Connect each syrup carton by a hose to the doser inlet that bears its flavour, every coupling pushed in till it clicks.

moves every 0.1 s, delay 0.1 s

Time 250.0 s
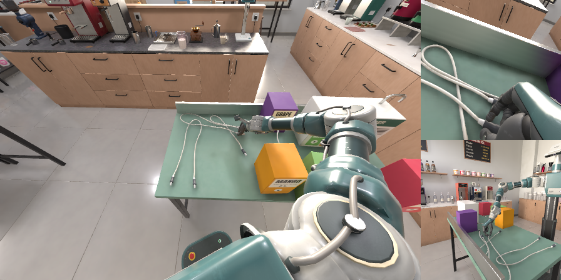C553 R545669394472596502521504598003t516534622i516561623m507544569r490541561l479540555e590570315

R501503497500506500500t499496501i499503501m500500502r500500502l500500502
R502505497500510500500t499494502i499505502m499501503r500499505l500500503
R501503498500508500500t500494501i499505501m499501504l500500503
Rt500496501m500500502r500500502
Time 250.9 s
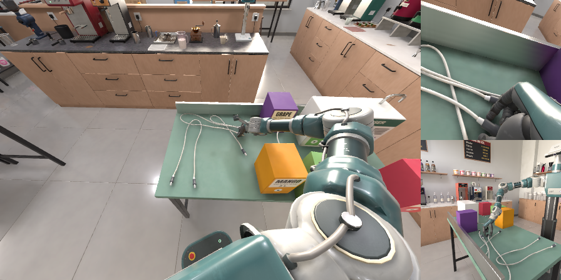C553 R545670394472596505531504595011t515528624i516564625m506544573r490540566l478539559e590572315

R500501498t500505500i500495500
Rt500504500i500495500
Rt500504500i500495500
Rt500503499i500496499
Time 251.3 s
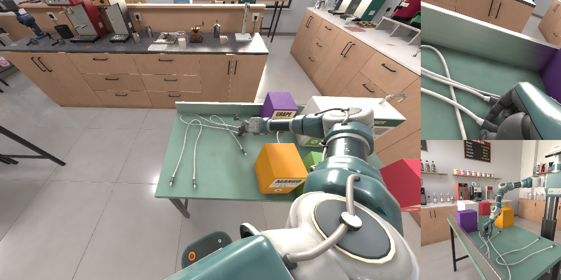C553 R545670395472596505531504595004t515533625i515561626m506543574r490540566l478539559e590572315

Rt501509497i502490496m500500497r500501498l501500498
Rt502515494i503485494r500500497
Rm500500497l501501497
Rt501516495i502485495m500500497r500500497
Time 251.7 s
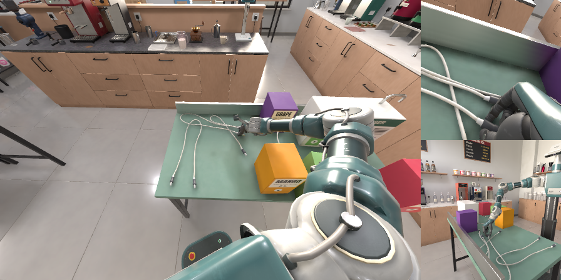C553 R545670394472596505531504595002t515535624i516560625m506543572r490540564l479539558e590572315

Rt501515495m500500497r500500497l501500498
Rm500500497l500500498
Rm500500497r500500497l500500498
hold
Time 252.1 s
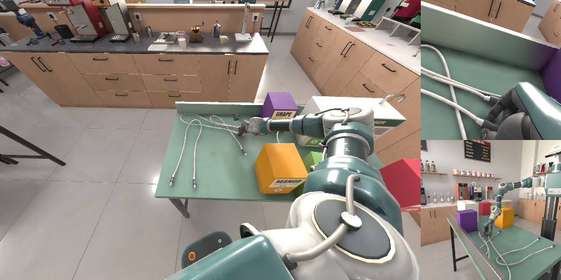C553 R545670394472596505531504595001t515535624i516560625m507543569r490540561l479540555e590572315

R500500498t502517494i503483493m500500497r500501497l500501498
R499495498t502519493i503481492m500500497l500501498e499495502
R499489497m500500497r500501498l500501498
R496481493500502500500t502513496i502487496r500501498l500501498
R492479485499506499500t501508498i501492498m500501498
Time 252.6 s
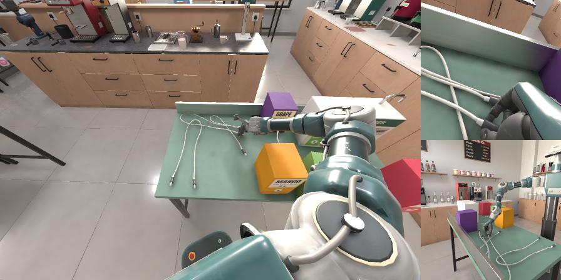C553 R545668394472596505531504595001t515535624i516559625m507544565r490541558l478541552e590570315

R485480475499511499500r500501499
R481483466499515499500t502509498i502490497r500502499
R477486459500517500500t502512497i502488496
R475488456499519499500t502514495i502486495
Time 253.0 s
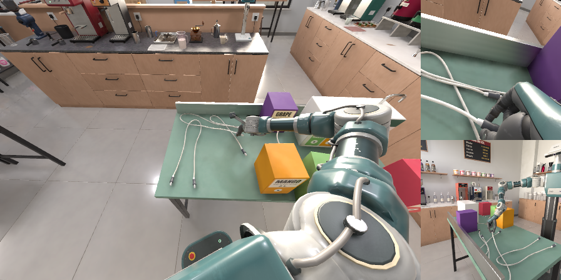C553 R540661385474596508544505590003t515535624i516560626m507545563r490542556l478542551e594568312

R473490456499519499500t502516494i503484494
R471491458499519500500t502517493i503482493
R467492461499519500500t502519493i503481492e478509517
R463492464499519500500e469510522
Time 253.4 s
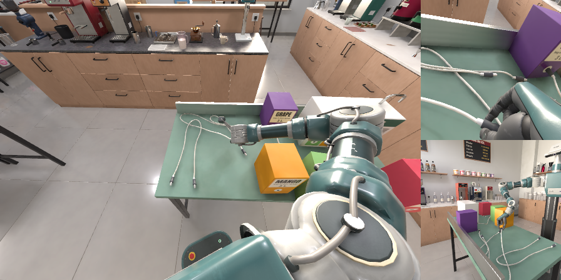C553 R530656368477596514567505574002t515535624i516560626m507545563r490543556l478542551e591570315

R459493467499519499500
R458494468499519499500
R457495469499518500500
R457494470500518500500
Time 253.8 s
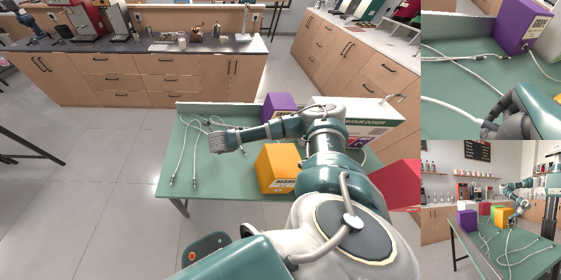C553 R515653355482597519584505554002t515535624i516559625m507545563r490543556l478542551e577576324

R456495471499518500500e445508519
R455495474499518500500t501513496i502487496e439495520
R453496482500518500500t502515495i503485494e436489517
R451498488500518500500t502517494i503483493e434486512
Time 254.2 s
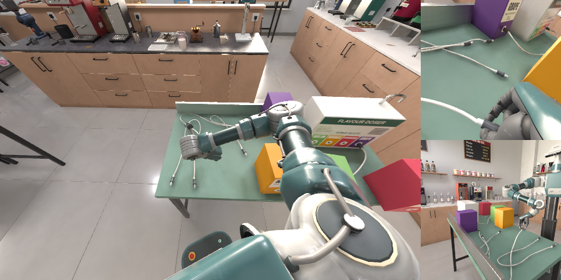C553 R497651343487597522595506530002t515535624i516559625m507545563r490543556l478542551e554579331

R450499493499518500500t502515495i503484494e433483507
R449499495499518500500t502517494i503483494e433482501
R449500497500517500500t502519493i503481493e435485495
R451501497500516500500e443494490
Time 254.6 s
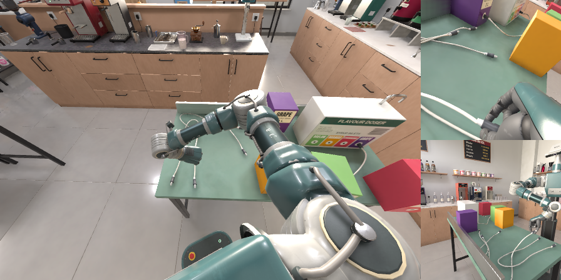C553 R477651340494597525600505504002t515535624i516559625m507545563r490543556l478542551e527573334

R462506496500512500500
R476512494500507500500
R496520493500499501500
R511526492500493501500
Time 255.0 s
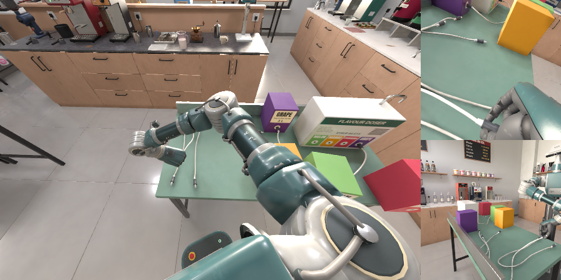C553 R462653339499597526599505486002t515535624i516559625m507545563r490543556l478542551e509573330

R516523493500491500500t502513496i502487495
R513516494500493500500t501508498i501492497m500501500
R506508496
hold
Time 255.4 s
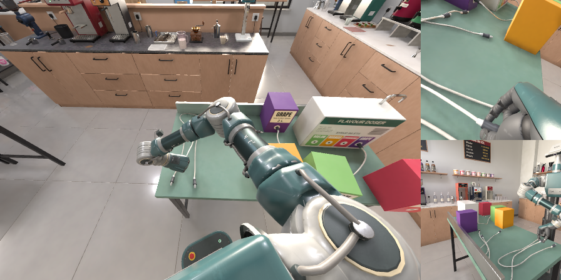C553 R466662336496597525600505496002t515535624i516560625m507545563r490543556l478542551e512577330

hold
hold
R499505500
R497512501501499500500
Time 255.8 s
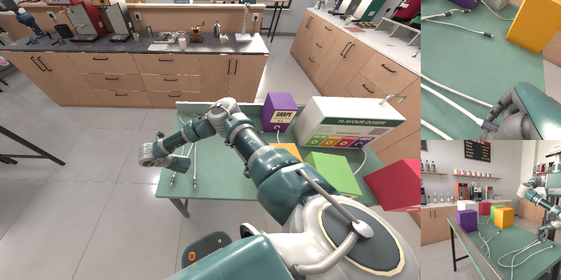C553 R466663336496597525600505497003t515535624i516560625m507545563r490543556l478542551e512578330

R496516501
R496514501t501507498i501493498
R498508501t500502499i500498499
Rt500499500i500501500
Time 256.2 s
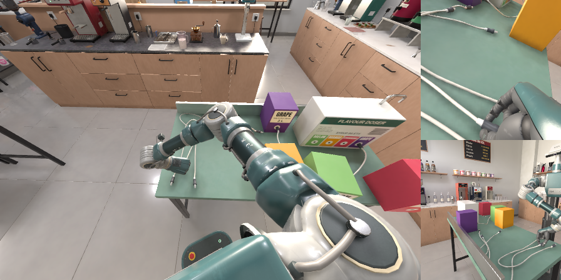C553 R465668337495596526600505498003t515535624i516560625m507545563r490543556l478542551e510581328

Rt500499500i500501500
Rt500498500i500502500
Rt500498500i500502500
Rt500493500i500506500m500500502r500499501l500499501
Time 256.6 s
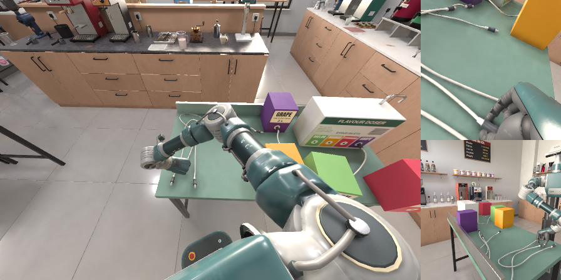C553 R465669337495596526600505498006t515533625i515562625m507545563r490543556l478542551e510581328

Rm500501504r500499502
Ri500503500m500499505r500498506l501498505
Rm500498508r500499504l501499504
Rm500497505r500499503l501499506
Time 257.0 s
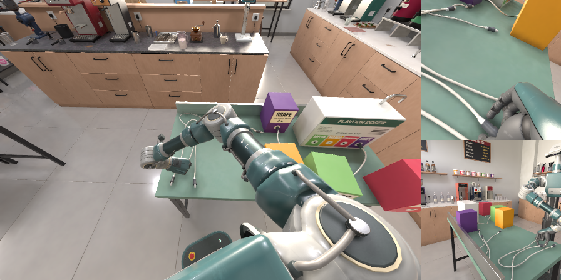C553 R465669337495596526600505498015t515526625i515568625m507546566r490542558l478540552e510581328

Rm499499505r500498503
Rr500498503l500499504
Rr500499503l500500502
Rm500500502
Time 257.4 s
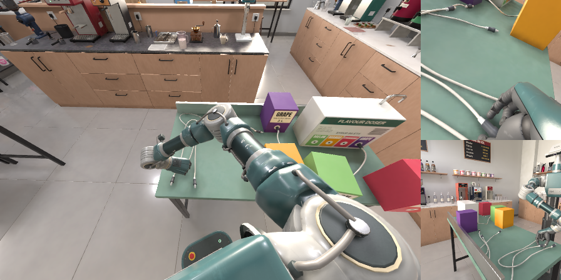C553 R465669337495596526600505498014t515526624i516567625m506543573r490539563l479539558e510581328

Rr500501502
R500496499
R500491499
R500485499500501500500
R500481498501503500500
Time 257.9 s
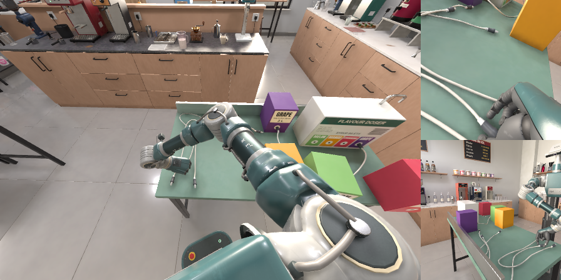C553 R465668337495596526600505498014t515526624i516567625m506543574r490540565l478539559e510580328

R501482498502509500500
R502486496502515499500
R503491496502522499500
R503494495503526499500
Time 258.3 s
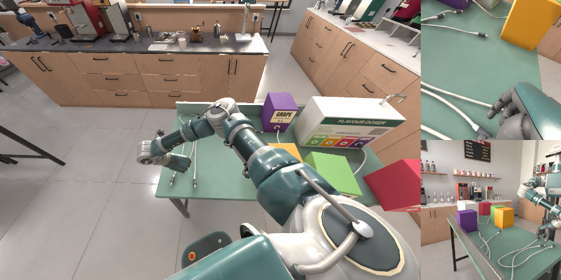C553 R466661337499596528599505486014t515526624i516567625m506543574r490540566l478539559e511578329

R504496495504528498500
R504497495503529498500
R504497495503529498500
R505497495503529497500
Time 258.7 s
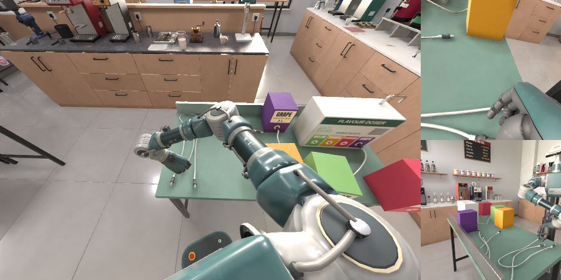C553 R468659335512595530586505449014t515526624i516567625m506543574r490540566l478539559e511580329

R504497495503528497500
R504497496503528497500
R504497496502528497500
R505496496502529497500
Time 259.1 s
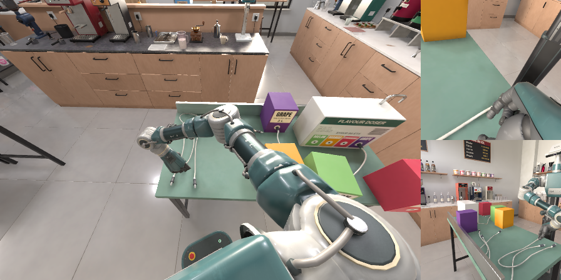C553 R470658334528593526559505419014t515526624i516567625m506543574r490540566l478539559e512583328

R505496497501529497500
R505497497501529496500
R504497497501528496500
R505497496500528496500
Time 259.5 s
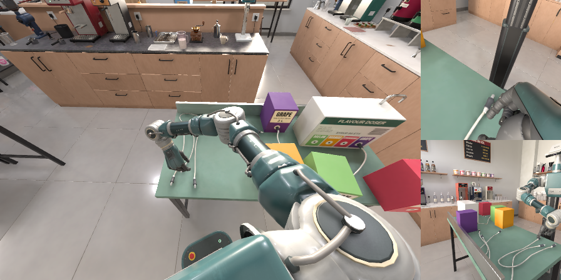C553 R473656332540591513521505402014t515526624i516567625m506543574r490540566l478539559e517585329

R505496497500529496500
R506497497500529496500
R506497497499528497500
R506497497499528497500
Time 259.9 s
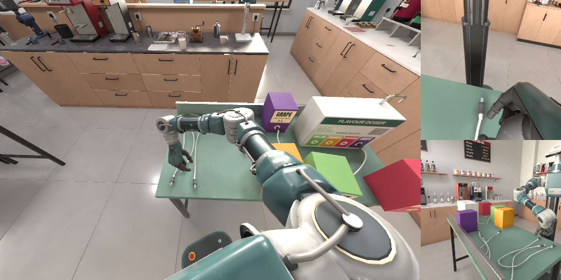C553 R475655331547588495480505402014t515526624i516567625m506543574r490540566l478539559e524586330

R506496497499529497500
R506496497498529496500
R507497497497529497500
R507497497497528497500
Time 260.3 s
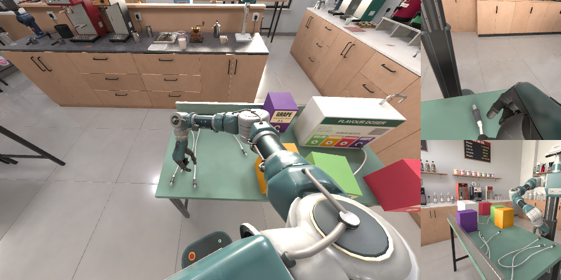C553 R478654329545585474443505418014t515526624i516567625m506543574r490540566l478539559e536587330

R507496497498528497500
R507497496497529498500
R508497496497529499500
R508498496497528499500
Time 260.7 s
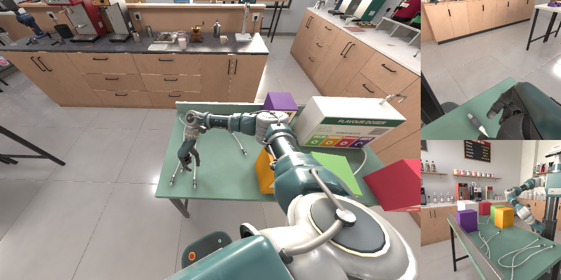C553 R480653328533583454415505448014t515526624i516567625m506543574r490540566l478539559e552588329

R506502497497524499500
R505507497497519499500
R503510498498512499500
R501510498500506500500
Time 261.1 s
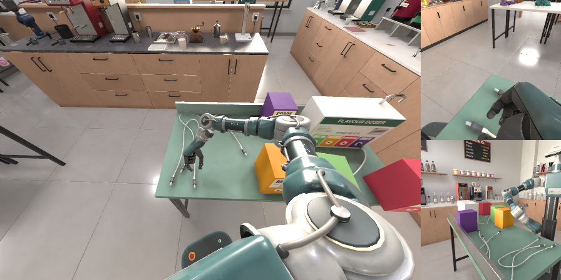C553 R482654327516580442402505480014t515526624i516567625m506543574r490540566l478539559e565588325

R499507498
R500503498500500500500
hold
hold
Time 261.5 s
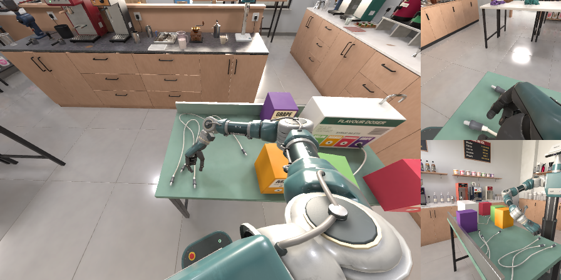C553 R483657326513580441401505485014t515526624i516567625m506543574r490540566l478539559e566589324

R496506493t500502500i500498500
R494514487501501500500t500505499i500496499m500501500
R492521482t500502500i500498500
R494524482501501500500t500506499i500494499m500500499
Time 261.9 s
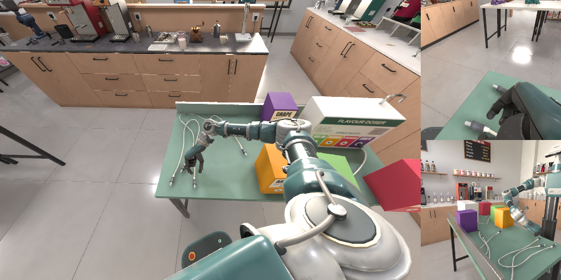C553 R482659324513580441401505486012t515527624i516566625m506543574r490540566l478539559e566591323

R496523486500501500500t499499500i499501500m500500501
R499519493i499501500m500500501
R500512497t500497501
R500507499
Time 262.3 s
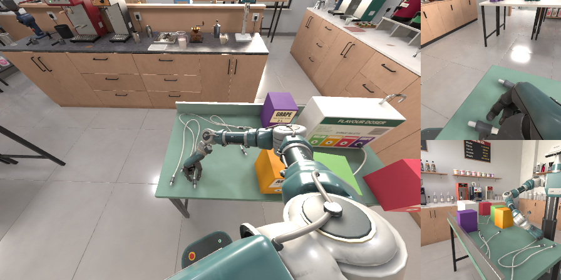C553 R480669319512580441401505487009t515529624i515564625m506543575r490540566l478539559e564595321

Rm500500499
hold
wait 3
R499500500i500501501
hold
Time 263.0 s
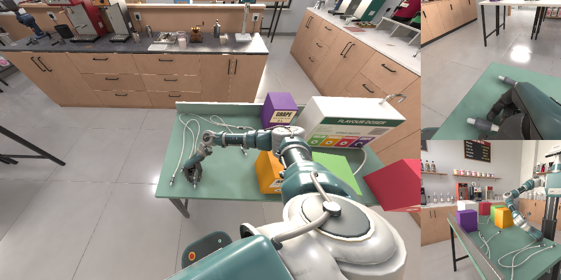C553 R480671319512580441401505487011t515528625i515565625m506544574r490540566l478539559e564596321

Ri500501500
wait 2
R500501498
R500503498
hold
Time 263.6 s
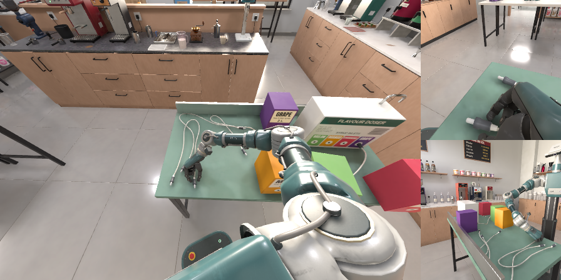C553 R480671319512580441401505487011t515528625i516565625m506544574r490540566l478539559e563596321

Ri499502501
hold
Rt500501499
Rt500503500i499500501
Rt500506499i500497500
Rt501510498i501493498m500500497r500501498l501500498
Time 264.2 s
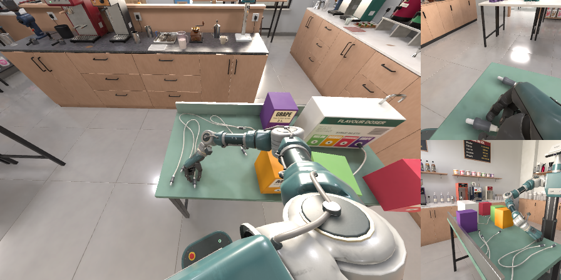C553 R480671320511580441401504487009t515529624i516563626m506544574r490540566l478539559e563597321

Rt501515496i502487496r500500497
Rt501514495i502486495m500500497l501500497
Rm500500497r500500497
Rt501512496m500500497r500500497l500500498
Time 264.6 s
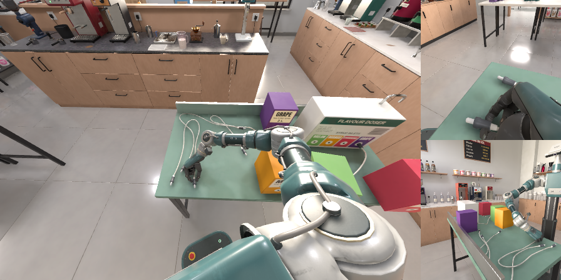C553 R480671320511580441401505487001t516536623i517560625m506544571r491540563l479539557e563597321

Rm500500497l500500498
Rm500500497r500500497l500500498
Rm500500497l500501498
hold
R501501498t502515494i502484494m500500497r499501498l500501498
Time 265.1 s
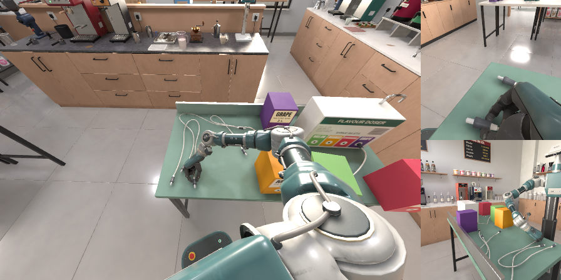C553 R480671320511580441401505487002t516535623i517560625m507544566r491540559l479540554e563597321

R500496499t503525490i504475489m500501498
R499489499t503526489i504474488m500501498l500501498
R499481499501497499500t502523491i504477490r500501499
R501478498501493499500t502515495i503485495m500501498r500501499
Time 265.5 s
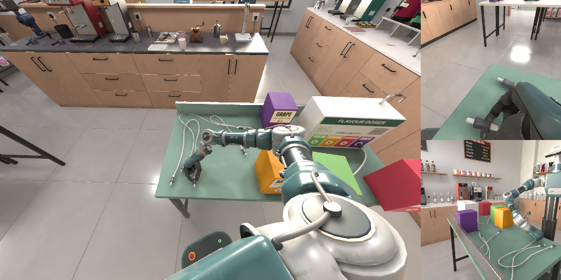C553 R480668320512580441401505487001t516536623i516559624m507545564r490541557l478541552e564596321

R503478497500488498500t501510497i501489497r500501499l500501499
R505480496500483497500t501512496i501487496m500500499r500501499
R505483496501480497500t502515495i502484494r500502499
R505486496501480498500t501513496i502487495
